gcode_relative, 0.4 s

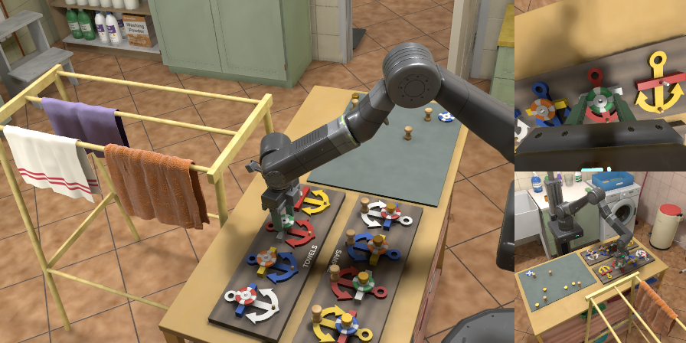R 687 186 62, 0 0 -100, -15 -99 0, 49. Base. Camera 199 1127 1109, 39 -67 -64, -90 -41 -12

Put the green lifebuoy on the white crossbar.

G91 G1 X0.3 Y0.1 Z-8.0 A0.0 B0.0 C0.0 S43.2
